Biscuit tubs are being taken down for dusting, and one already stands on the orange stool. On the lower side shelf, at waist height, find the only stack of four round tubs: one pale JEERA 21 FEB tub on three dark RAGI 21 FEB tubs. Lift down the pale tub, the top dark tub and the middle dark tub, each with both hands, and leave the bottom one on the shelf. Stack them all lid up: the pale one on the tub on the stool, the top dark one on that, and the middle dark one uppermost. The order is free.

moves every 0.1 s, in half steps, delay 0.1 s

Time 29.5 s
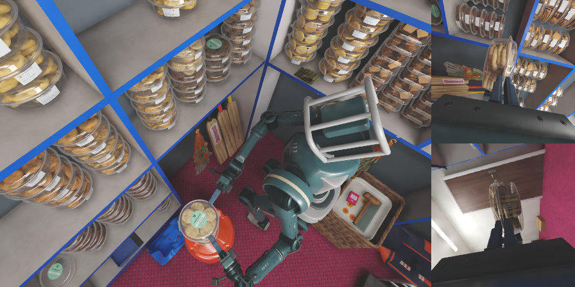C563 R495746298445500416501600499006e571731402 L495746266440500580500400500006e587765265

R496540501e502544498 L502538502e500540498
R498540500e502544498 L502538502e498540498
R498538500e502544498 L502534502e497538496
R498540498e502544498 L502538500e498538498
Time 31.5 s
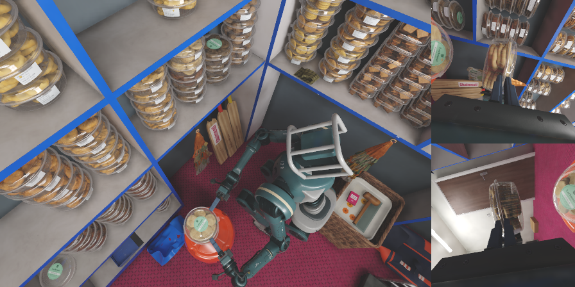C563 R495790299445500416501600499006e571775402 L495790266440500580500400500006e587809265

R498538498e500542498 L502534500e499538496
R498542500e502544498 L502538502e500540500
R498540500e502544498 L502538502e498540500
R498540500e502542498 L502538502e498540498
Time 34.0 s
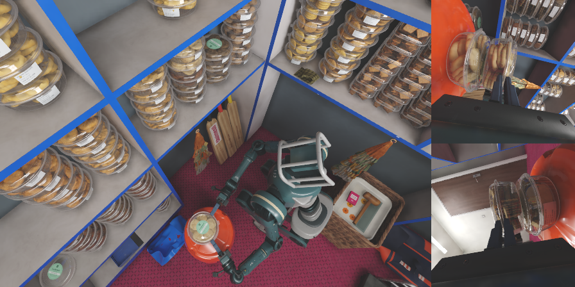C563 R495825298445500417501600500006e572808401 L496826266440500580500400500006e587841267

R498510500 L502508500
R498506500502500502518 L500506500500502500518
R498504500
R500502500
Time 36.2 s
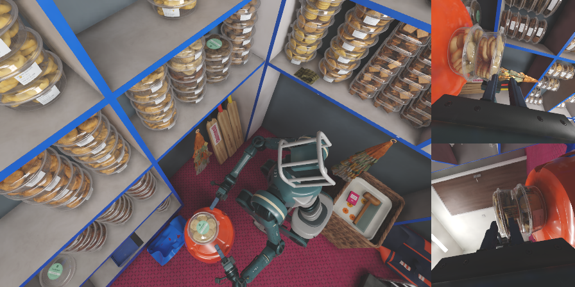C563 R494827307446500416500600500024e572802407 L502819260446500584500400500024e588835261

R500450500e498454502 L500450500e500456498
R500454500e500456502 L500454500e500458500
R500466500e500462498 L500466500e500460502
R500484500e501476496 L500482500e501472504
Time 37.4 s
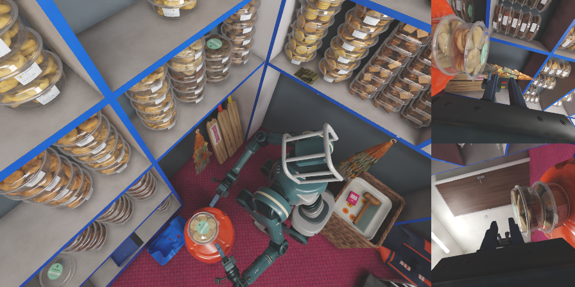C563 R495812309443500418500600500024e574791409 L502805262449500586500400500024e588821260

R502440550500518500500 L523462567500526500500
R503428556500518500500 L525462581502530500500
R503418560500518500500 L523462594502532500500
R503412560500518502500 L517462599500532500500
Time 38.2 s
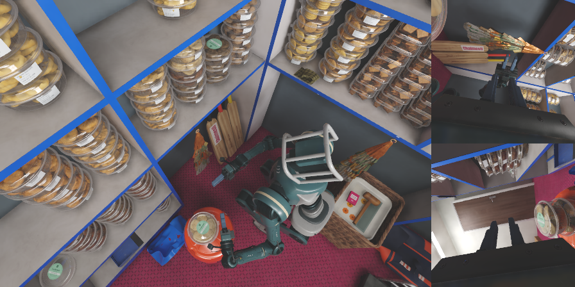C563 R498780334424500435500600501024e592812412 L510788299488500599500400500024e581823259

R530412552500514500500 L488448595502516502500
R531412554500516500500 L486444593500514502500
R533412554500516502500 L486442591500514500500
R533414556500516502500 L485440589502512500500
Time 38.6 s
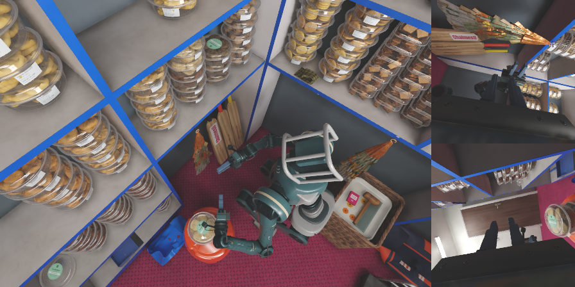C563 R504760346417500444500600500024e591810415 L508777320503500600500400500024e565823256

R531414556500518500500 L487436587502512500500
R531416558500520500500 L489434587500510500500e385460489
R532416560500520500500 L491434586500508500500e386448493
R532414560500520500500 L493434586502510502500e387440503
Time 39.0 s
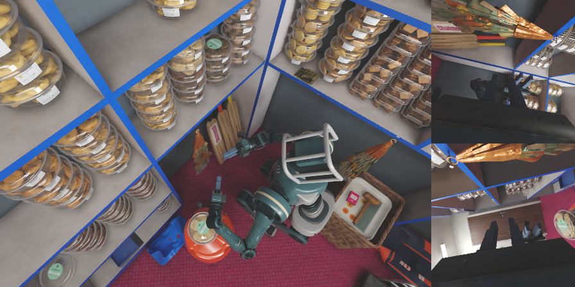C563 R512742359410500456500600500024e586802419 L506763339513501599499400501024e541817254

R530414560500520500500 L493434584502508502500
R530416562500520500500 L492434582502508500500
R532420564500522502500 L494436582502508500500
R532422564500522502500 L494438580502506500500
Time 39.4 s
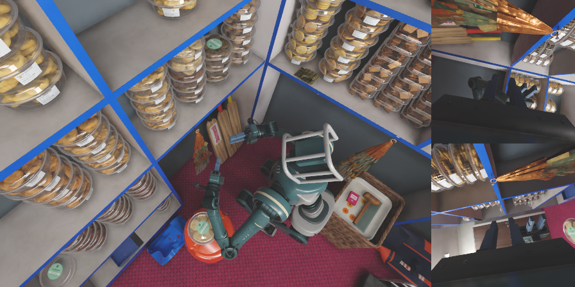C563 R519723372405501470501600500024e581788425 L506749358521501598500400501024e516802256

R530428562500518500500 L495440574502504500500
R528434560500516500500e497436521 L494442568502502500500e438458572
R530434562500516500500e501440520 L495440570502502500500e445472591
R533432570500518500500e510436527 L497434573e451464599
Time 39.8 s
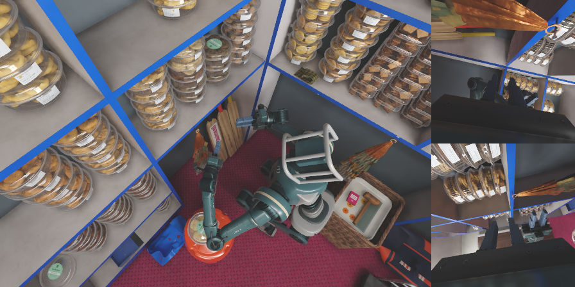C563 R526707386401500483500600500024e579772431 L505736375525500597500400500024e500788267

R538432577500516500500e519440531 L499428575
R537438581500512500500e523452531 L499424575500496500500
R532446588500508500500 L497422573
R527454593500506500500 L497418569502496500500
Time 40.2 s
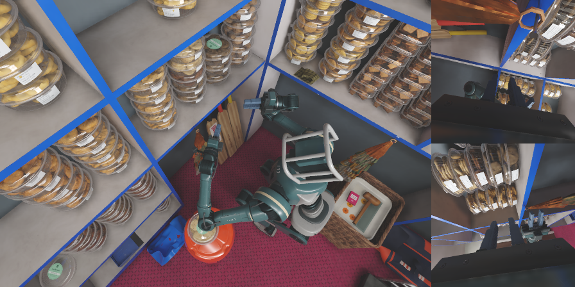C563 R534692403400501495501600500024e583759438 L506721391525501597500400501024e490778288

R517460597 L496416565
R505464598 L494414566502500500500
R493466600500502502500 L492414566500504500500
R485468601500504502500 L492416564500508500500
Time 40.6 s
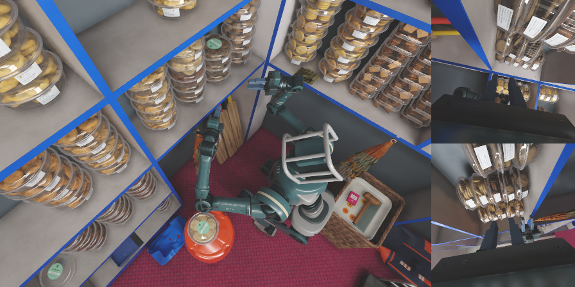C563 R537683424400501497501600500024e591755445 L505703406525500597500400500024e488764308

R477470601500506500500e509480505 L489416562500510498500
R473472601500510500500e502478500 L489418562500510498500
R470476594500512500500 L492424556502510500500
R474480581500514502500 L497436547502508500500
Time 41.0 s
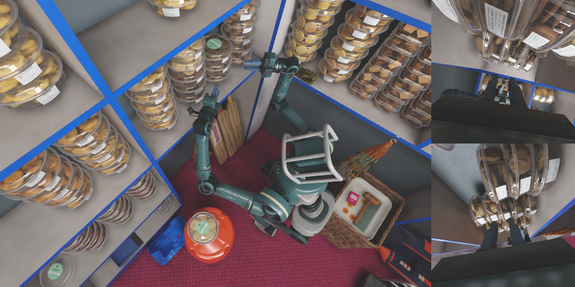C563 R533676447400501501501600500024e594750447 L504685420532501595499400501024e493747326

R479488560500512502500 L497452535500506500500
R486490539500508500500 L497468523500504500500
R493494521 L498482512
L499494504502500500500
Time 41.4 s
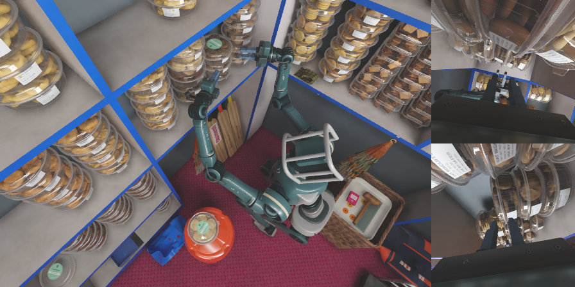C563 R528673461400501509501600500024e596746448 L503674428537501593500400501024e500734335

hold
hold
hold
R491500505500502500500
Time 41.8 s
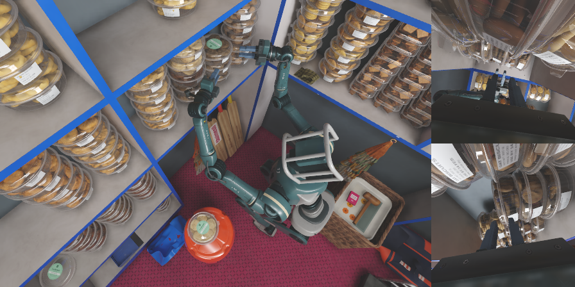C563 R528673462400501510501600500024e596746448 L503673428537500593500400500024e501733336

R481502511500504502500
R470504515500506502500
R463506520498508500500e484496488
R466504517500506500500
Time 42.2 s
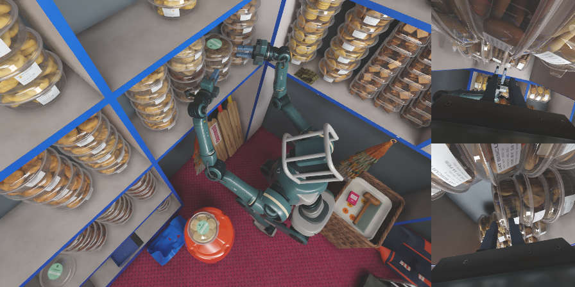C563 R524673464401500512500600500024e595746447 L503673428537500593500400500024e501733336

R478502512500504500500
R485502508500504500500
R489502506
hold
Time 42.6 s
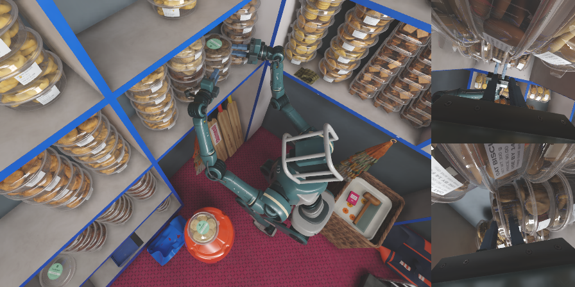C563 R518674467401500516500600500024e593745445 L503673428537500593500400500024e501733336

hold
R498500500500500500476
hold
hold
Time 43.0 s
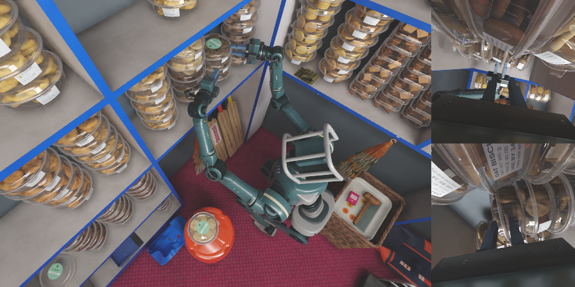C563 R518674467401500517500600500023e593745445 L503673428537500593500400500024e501733336

hold
hold
hold
hold
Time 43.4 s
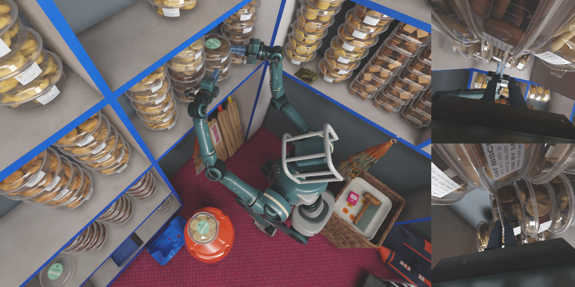C563 R517674467401500517500600499006e593745445 L503673428537500593500400500024e501733336

hold
R506500497502498500500 L503500506
R513500492502494500500 L504500514500498500500
R524500488502488500500 L506500515500496500500
R534498483502484500500 L508500515
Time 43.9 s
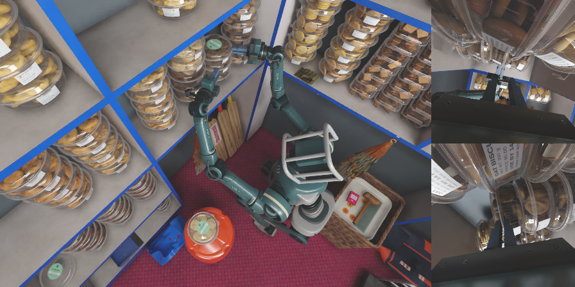C563 R519674466401500514500600499006e593745446 L504673430536500593500400500024e502733336

R541498475502482500500 L508500515500498500500
R544496471500482500500e507506505 L508500513500496500500
R540496470500484500500 L506498513
R532494473500486502500 L506500513500498502500
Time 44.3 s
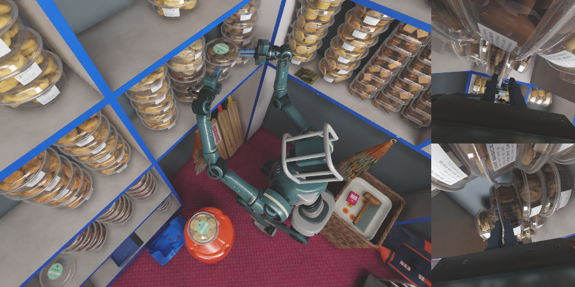C563 R528674461400500500500600499006e596746448 L505673433534500594499400500024e503733338

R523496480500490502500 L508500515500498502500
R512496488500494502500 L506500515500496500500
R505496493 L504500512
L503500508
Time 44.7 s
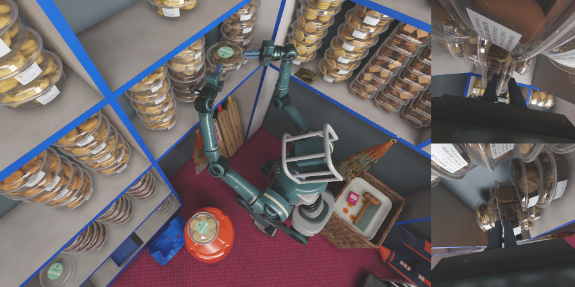C563 R532673457400500494500600499006e597747448 L507673436532500595500400500024e504732339

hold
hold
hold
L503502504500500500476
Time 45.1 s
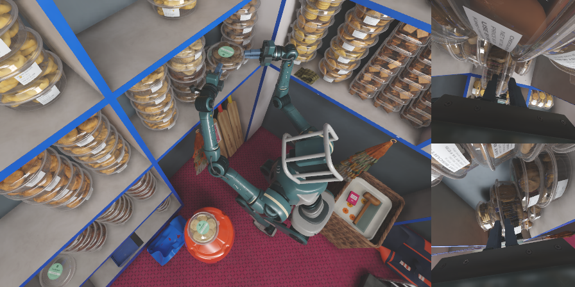C563 R533673457400499494499600500010e597747448 L507673437532500595500400500024e504732340

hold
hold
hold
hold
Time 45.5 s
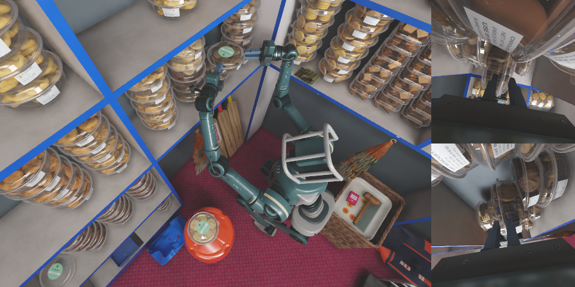C563 R533673457400499494499600500015e597747448 L507673437532500595500400500024e504732340

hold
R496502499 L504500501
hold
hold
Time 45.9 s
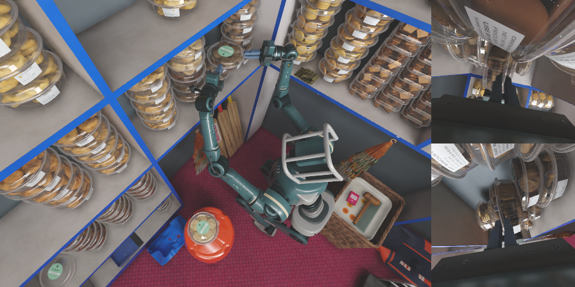C563 R533673457400499494499600499006e597747448 L507673437531500595500400500006e504732340

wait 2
R497494496 L504494499
R499490494 L504490499
R501488494 L506488497
R499490494 L506490497
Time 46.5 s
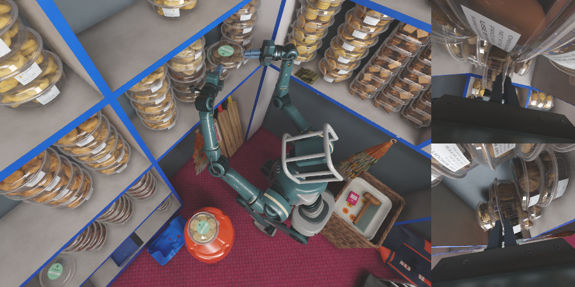C563 R533672457400500494500600499006e597746448 L507672437532500595500400500006e505731340

L504492499
R497496496
hold
R497498496502498500500
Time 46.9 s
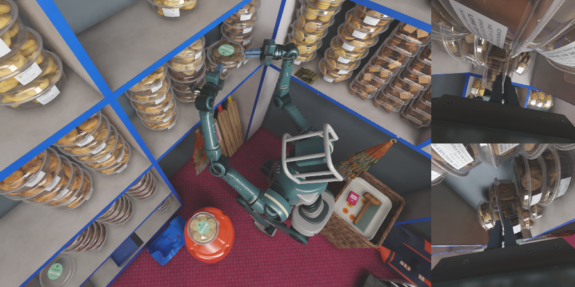C563 R533671457400500494500600499006e597745448 L507671436532500595500400500006e505730340

hold
hold
R500498490 L505498493
R503496479500500500500 L510496484
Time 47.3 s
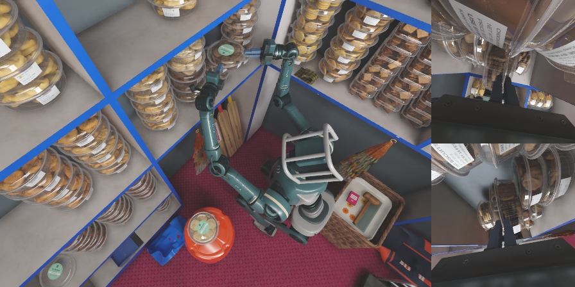C563 R533671457400500494500600499006e597744448 L507671436532500595500400500006e505730340

R509496466 L512494472500502500500
R513496455502502500500e491504493 L516494461500504502500
R518500445e487506492 L520498448
R522506434502500502500 L525504437
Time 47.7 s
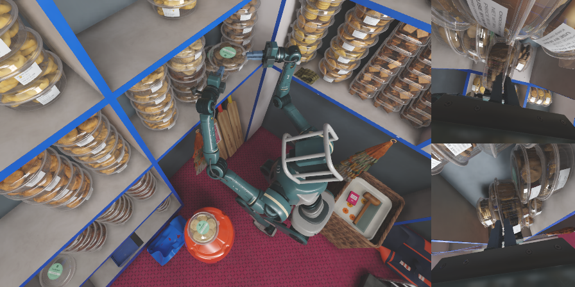C563 R535670450400500495500600499006e596745448 L509670431533500594500400500006e502732336

R526516421 L533514424
R531528412 L535526416
R531538410e485524492 L537536411
R527548413502496500500e482530491 L535544412500500500500
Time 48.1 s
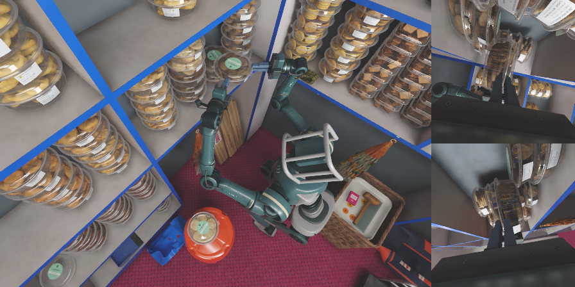C563 R542674434400499496499600499006e595748447 L515674415533500594500400500006e494739325

R522558418 L529554415500498500500
R516564423502496498500e507534509 L524562419
R505572426502496498500 L513570425500500500500e485564427
R496580432502496500500 L503576431500500502500
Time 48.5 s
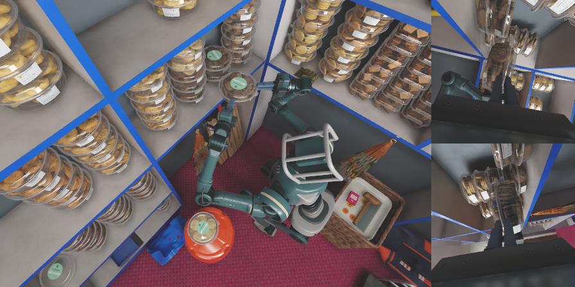C563 R547686416400499494499600499006e593755447 L521686396531500595500400500006e488751309

R482586438502496500500 L490580437500498502500
R475586443 L483582442
R466586449502496498500e491572479 L475584445500498500500
R458586452504494497500e494578475 L470584448500496500500
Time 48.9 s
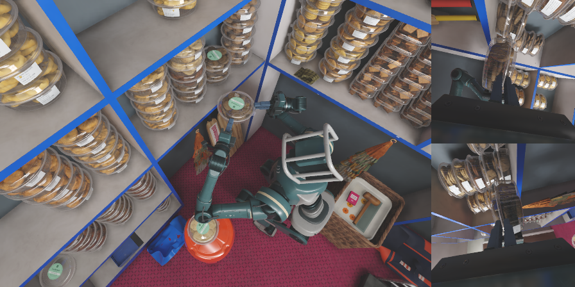C563 R545704403400499493499600499006e591768445 L519704382530500595500400500006e488767291

R454582450504492499500e500576472 L465580447500496500500
R453578447502492500500e501574469 L465576443500494500500
R455570442502488500500e501564467 L470566436498490500500e551562423
R458558440502484500500e499554468 L477556429498486500500e555572449
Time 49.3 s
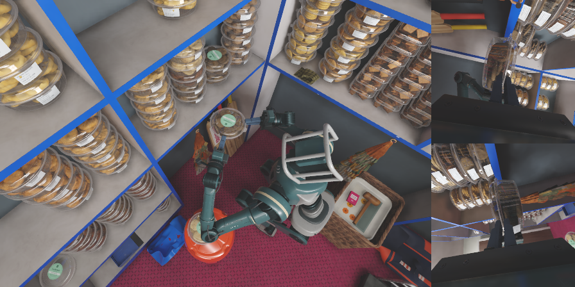C563 R536721392401499488499600499006e591785438 L510722370526500596500400500006e496781270

R461550431504480497500e495542466 L482548420500482500500e562578458
R464544423504478497500 L486542409500478500500e571574459
R465540418502476500500 L489538405500476500500e574572468
R465538418502474500500 L489536405500476500500e573572485
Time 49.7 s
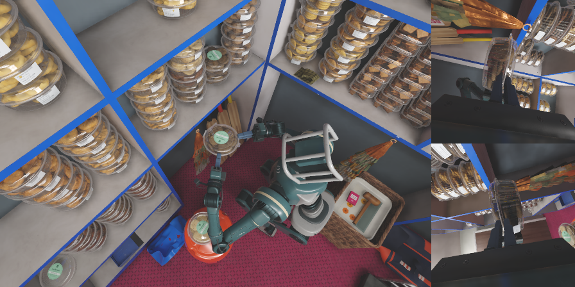C563 R527733377403499475500600499006e590796431 L506733352513500599500400500006e509797260

R461542419504474499500 L488540407500476500500
R457548422504476499500 L482548412500476500500
R454560428502478500500e502538459 L478558420502478498500
R451568435502480500500e508540460 L473566427502480498500
